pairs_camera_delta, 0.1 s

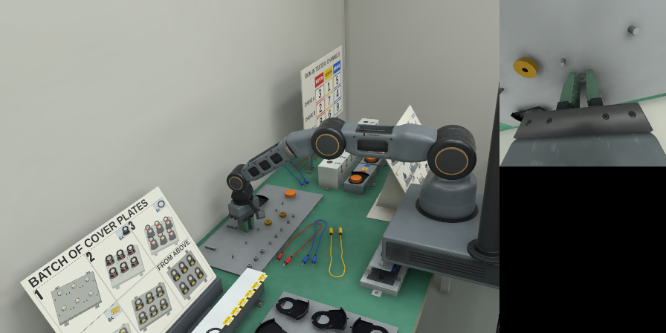R -11 204 1544, 11 89 44, -71 38 -59, 14. Base. Camera 878, -11 -89 -44

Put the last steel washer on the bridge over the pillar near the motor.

position x=+0 y=-6 z=-4 grip=-7 | base forward=+0 left=+0 turn_left=+0.0
